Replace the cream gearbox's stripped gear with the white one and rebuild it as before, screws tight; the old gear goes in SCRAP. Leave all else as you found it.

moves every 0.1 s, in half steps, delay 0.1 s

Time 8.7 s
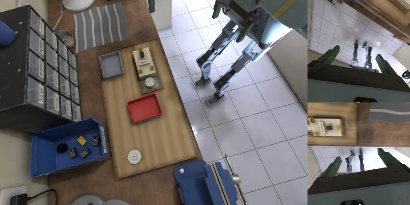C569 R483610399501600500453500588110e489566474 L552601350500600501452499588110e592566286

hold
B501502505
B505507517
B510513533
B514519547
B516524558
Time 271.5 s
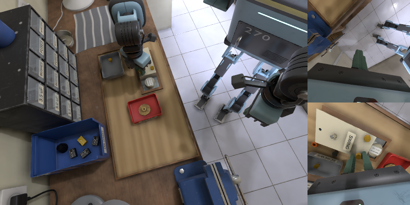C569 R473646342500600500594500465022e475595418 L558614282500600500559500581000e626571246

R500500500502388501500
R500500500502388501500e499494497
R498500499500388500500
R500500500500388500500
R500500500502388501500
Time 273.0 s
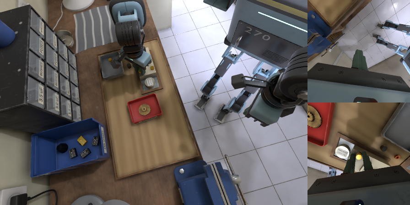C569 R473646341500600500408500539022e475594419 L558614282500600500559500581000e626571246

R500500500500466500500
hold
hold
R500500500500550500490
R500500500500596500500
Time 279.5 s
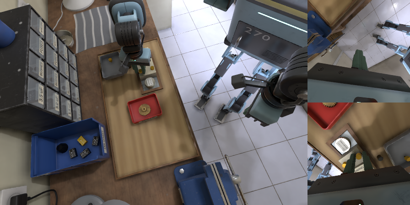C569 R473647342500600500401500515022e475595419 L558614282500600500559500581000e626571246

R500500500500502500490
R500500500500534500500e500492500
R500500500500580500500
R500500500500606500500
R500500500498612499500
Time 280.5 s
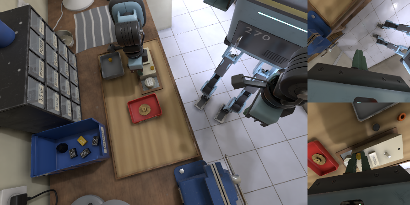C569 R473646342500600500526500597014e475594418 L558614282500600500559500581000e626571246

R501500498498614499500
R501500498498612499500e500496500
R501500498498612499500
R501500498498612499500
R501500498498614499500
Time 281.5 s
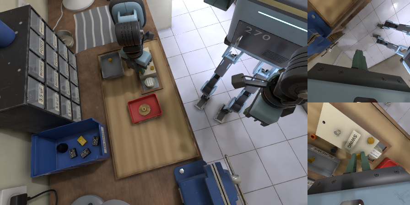C569 R473647342500600500575500434014e475595418 L558614282500600500559500581000e626571246

R498500499498614499500e500496500
R498500499498614499500
R498500499500612500500
R498500499500612500500
R498500499498612499500
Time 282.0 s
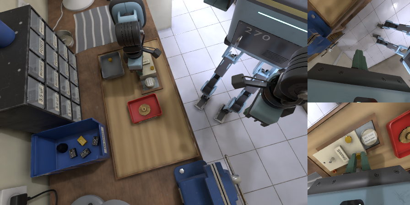C569 R473647342500600500478501402014e475595418 L558614282500600500559500581000e626571246

R498500499498612499500e501496503
R498500499498614499500
R498500499500614500500
R500500500500592500500
R500500500500546500500
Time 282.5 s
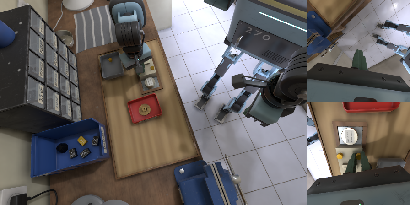C569 R473647342500600500406500467014e475595418 L558614282500600500559500581000e626571246

hold
hold
R500500500500452500510
R500500500500404500507e500494500
R500500500500388500500
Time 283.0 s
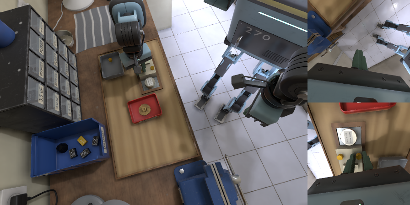C569 R473647342500600500426500432021e475595418 L558614282500600500559500581000e626571246

R500500500499388502500
R500502500501388503500
R500500500502388501500
R500498500500386500500e500496500
R500500500500388500500
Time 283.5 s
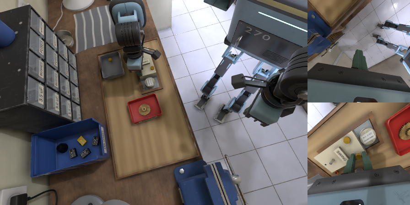C569 R473647342500600500514500401021e475595418 L558614282500600500559500581000e626571246

R500500500501388503500
R500500500502388501500
R500500500500388500500e500496500
R500500500500388500500
R500500500499386502500
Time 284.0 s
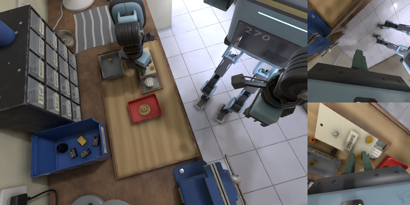C569 R473647342500600500593500464021e475594418 L558614282500600500559500581000e626571246

R500500500502386501500
R500500500502388501500
R498500499500388500500e500494500
R500500500500388500500
R500498500499388502500
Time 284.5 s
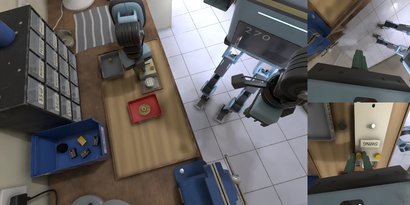C569 R473647341500600500576500565021e475594418 L558614282500600500559500581000e626571246

R500500500501388503500
R500502500502388501500
R500500500502386501500e500496500
R500500500500386500500
R500500500500388500500
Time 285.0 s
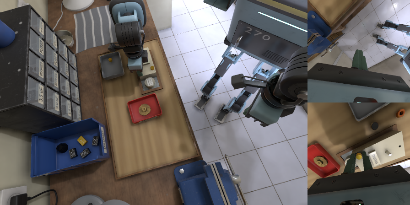C569 R473646341500600500479500598021e475594418 L558614282500600500559500581000e626571246

R500502500502388501500
R500500500502388501500
R500498500502388501500e499494497
R500500500500388500500
R500500500500420500500
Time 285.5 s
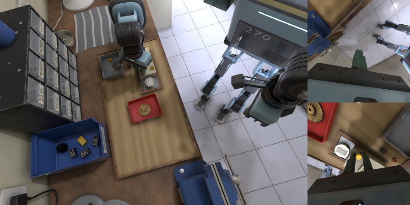C569 R473646341500600500404500529021e475594418 L558614282500600500559500581000e626571246

R500500500500468500500
hold
R500500500
R500500500500502500490
R500500500500534500500
R500500500500580500500
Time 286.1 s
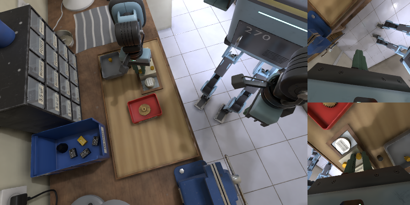C569 R473646341500600500403500526014e475594418 L558614282500600500559500581000e626571246

R500500500500606500500
R500500500500612500500e499496497
R500500500498612499496
R500500500498612499500
R500500500498612499500
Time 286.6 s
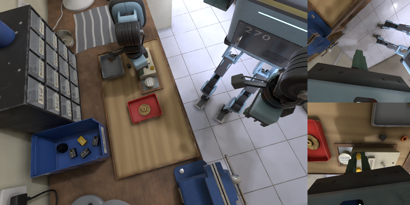C569 R473647342500600500483500599014e475595418 L558614282500600500559500581000e626571246

R501500498498612499500e499496497
R501500498498612499500
R501500498498612499500
R501500498498612499500
R501500498498614499500
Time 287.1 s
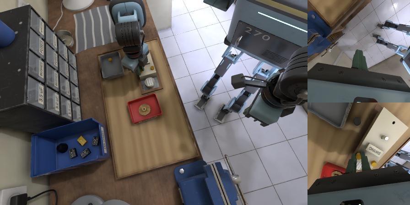C569 R473647342500600501578500562014e475595418 L558614282500600500559500581000e626571246

R501500498498612499500e500496500
R501500498498612499500
R499500497497614501500
R499500497497614501500
R499500497498612499500
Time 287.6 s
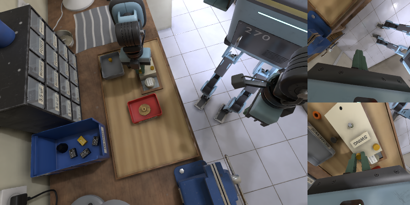C569 R473647342500600501592500461014e475595418 L558614282500600500559500581000e626571246

R499500497498612499500e500496500
R499500497498612499500
R499500497498612499500
R498500499498612499500
R498500499498614499500e500496500
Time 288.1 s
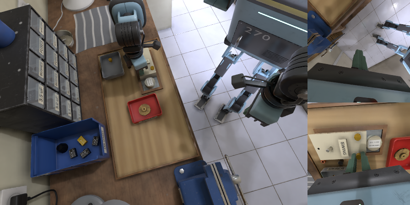C569 R473647342501600500510500400014e475595418 L558614282500600500559500581000e626571246

R498500499500612500500
R498500499500612500500
R498500499500612500500
R498500499498612499500
R498500499498614499500e501496503
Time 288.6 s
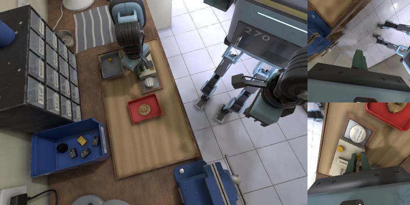C569 R473647341501600500417500444014e475595418 L558614282500600500559500581000e626571246

R498500499500592500500
R500500500500546500500
hold
hold
R500500500500452500510
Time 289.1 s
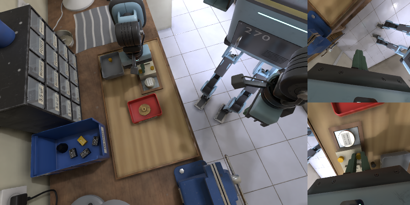C569 R473647341500600500404500472014e475595418 L558614282500600500559500581000e626571246

R500500500500404500508
R500500500501390503500
R500500500501388503500e500496500
R500500500500386500500
R500500500500388500500
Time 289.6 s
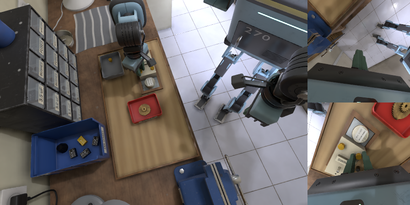C569 R473647341500600500472500404022e475595418 L558614282500600500559500581000e626571246

R499502502502388501500
R500500500501388503500e500496500
R500500500500388500500
R500500500500388500500
R500500500502386501500
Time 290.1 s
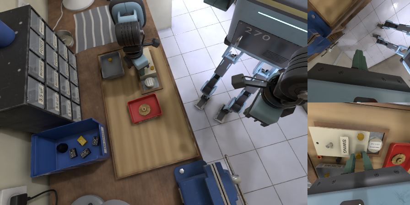C569 R473647342500600500577500437022e475595418 L558614282500600500559500581000e626571246

R500500500501388503500
R500500500500388500500e500494500
R500500500500388500500
R498500499499388502500
R500500500502388501500
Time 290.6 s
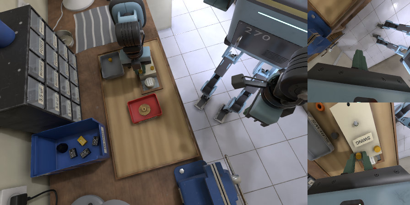C569 R473647341500600500596500527022e475595418 L558614282500600500559500581000e626571246

R500500500502386501500
R500500500500386500500e500496500
R500500500500398500500
R500500500500440500500
hold
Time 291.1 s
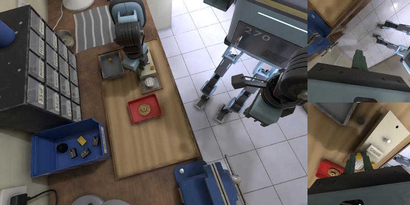C569 R473647341500600500538500592022e475594418 L558614282500600500559500581000e626571246

R500500500500498500500
hold
R500500500500510500478
R500500500500552500500
R498500499500594500500
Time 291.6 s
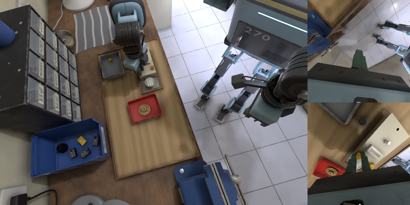C569 R473647342500600500560500580014e475595418 L558614282500600500559500581000e626571246

R500500500500610500500
R500500500498612499500e501494503
R500500500498612499500
R500500500498612499500
R500500500498612499500
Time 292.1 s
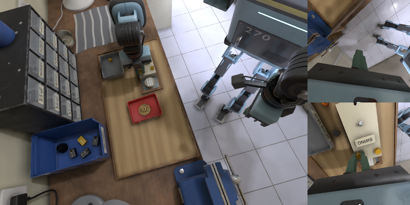C569 R473647342500600500599500486014e475595418 L558614282500600500559500581000e626571246

R500500500498612499500
R500500500498614499500e500496500
R500500500498612499500
R500500500498612499500
R500500500498612499500
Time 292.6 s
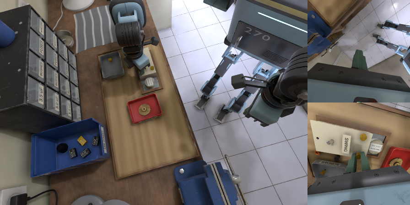C569 R473647342500600501535501406014e475595418 L558614282500600500559500581000e626571246

R500500500498612499500
R500500500498612499500e501496503
R500500500498592499500
R501500498498548499500
hold
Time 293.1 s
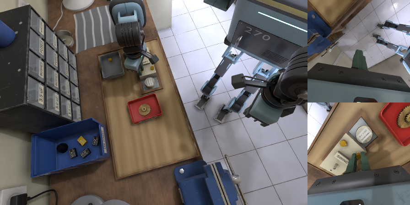C569 R473647342500600501463501407014e475595418 L558614282500600500559500581000e626571246

hold
hold
hold
R500500500498548499500
R500500500498596499500
R500500500498612499500
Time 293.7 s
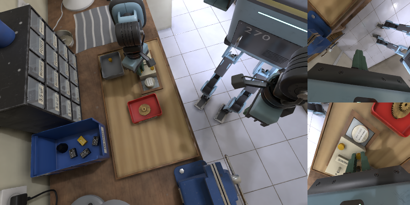C569 R473647342500600500434500425014e475595418 L558614282500600500559500581000e626571246

R500500500498610499500e500496500
R500500500500576500500
R500500500500532500500
hold
hold
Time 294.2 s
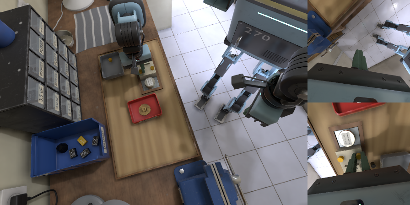C569 R473647341501600500404501471013e475595418 L558614282500600500559500581000e626571246

R500500500499502502511
hold
hold
R500500500500500500500
hold
R500484500500492500500
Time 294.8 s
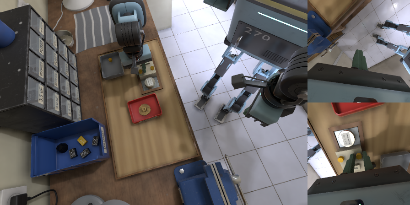C569 R473647341500600500404500471024e475595418 L558614282500600500559500581000e626571246

R499464502500478500500
R484464509500450500500
R465476520500422500500
R455490527502410501500
R454496529501408503500
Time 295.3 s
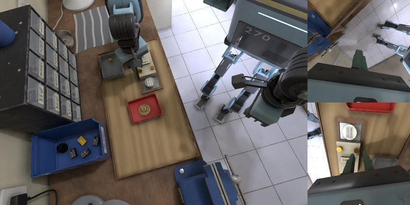C569 R467640345501600500433501426024e476593421 L558614282500600500559500581000e626571246

R455498527499408502500e505494521
R454498529500408500500e505492518
R455498527502406501500
R454500529501406503500
R453502526499408502500
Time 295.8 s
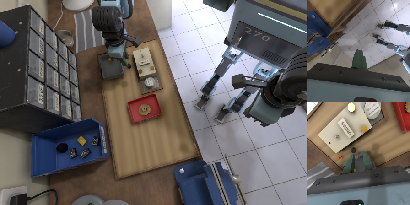C569 R454640353500600500514500401024e477593426 L558614282500600500559500581000e626571246

R453500526500408500500
R454500529502408501500
R454504529501408503500
R455506527499406502500
R456514526502404501500e502496504
